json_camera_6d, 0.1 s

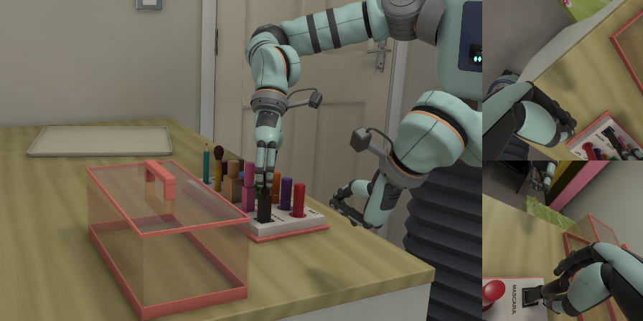R 45 30 987, -4 96 28, -23 27 -94, 27, tips 13 20 104, 20 59 105, 6 60 106. L 140 61 835, -54 0 84, -13 -99 -8, 0, tips 10 -34 103, 18 -39 104, 3 -42 105. Base. Camera 1195, 4 -96 -27
{"right": {"position": [0.045, 0.030, 0.987], "rotation": [0.973, 0.102, -0.208, -0.228, 0.269, -0.936], "gripper": 0.027, "thumb": [0.013, 0.020, 0.104], "index": [0.020, 0.059, 0.105], "middle": [0.006, 0.060, 0.106]}, "left": {"position": [0.140, 0.061, 0.835], "rotation": [-0.832, 0.150, -0.534, -0.128, -0.989, -0.078], "gripper": 0.000, "thumb": [0.010, -0.034, 0.103], "index": [0.018, -0.039, 0.104], "middle": [0.003, -0.042, 0.105]}, "base": [0.000, 0.000, 0.000]}

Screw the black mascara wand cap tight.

{"right": {"position": [0.043, 0.030, 0.986], "rotation": [0.974, -0.025, 0.224, 0.222, 0.274, -0.936], "gripper": 0.028, "thumb": [0.013, 0.019, 0.104], "index": [0.020, 0.059, 0.105], "middle": [0.006, 0.059, 0.106]}, "left": {"position": [0.140, 0.061, 0.835], "rotation": [-0.832, 0.151, -0.534, -0.129, -0.989, -0.078], "gripper": 0.000, "thumb": [0.012, -0.037, 0.103], "index": [0.019, -0.041, 0.104], "middle": [0.003, -0.041, 0.104]}, "base": [0.000, 0.000, 0.000]}
